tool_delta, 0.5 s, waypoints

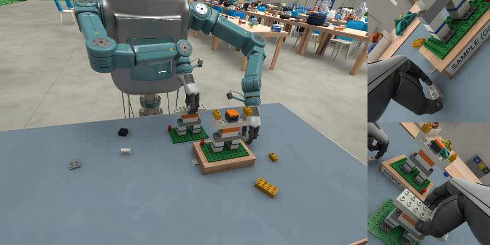R 48 391 657, 0 100 -1, 30 -1 -95, 29, tips 15 23 124, 24 67 126, 7 67 125. L 295 501 624, 0 100 0, -13 0 99, 24, tips 15 -20 125, 15 -74 126, 6 -44 74. Base. Camera 524, 3 57 82, 100 -6 0

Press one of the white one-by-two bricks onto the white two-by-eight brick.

R500500478500500500513t500496500i500508499m500508500 L500500507500500500477t501486498i501513498m500500499 B500500500
